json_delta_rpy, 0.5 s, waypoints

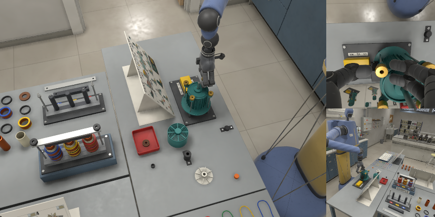R 582 -394 173, 0 3 -100, 9 100 3, 32, tips 0 -28 159, 15 26 160, -15 28 160. Base. Camera 1033 484 1357, -15 -54 -83, -96 27 0

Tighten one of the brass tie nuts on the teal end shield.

{"arm": {"position": {"x": 0.1, "y": 0.1, "z": 89.4}, "rotation": {"roll": -0.3, "pitch": 0.1, "yaw": 0.0}, "thumb": {"thumb_x": 0.0, "thumb_y": -0.7, "thumb_z": 0.0}, "index": {"index_x": 0.0, "index_y": 0.4, "index_z": -0.1}, "middle": {"middle_x": 0.0, "middle_y": -2.0, "middle_z": 0.0}}}
